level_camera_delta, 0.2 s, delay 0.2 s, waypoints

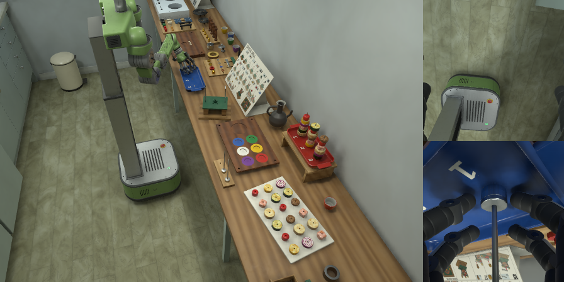R -147 1258 1967, 52 82 -24, 42 0 91, 31, tips 18 -24 146, 18 24 146, -18 23 146, -18 -23 146. L -631 1208 2402, 0 100 0, 92 0 38, 126, tips 18 74 147, 18 -74 147, -18 -74 147, -18 74 147. Base. Camera 2141, 0 71 70, 100 0 0

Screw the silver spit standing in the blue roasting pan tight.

R500501500500495500501t500500500i500501500m500500500r500499500 L500499499500500500500 B500500500
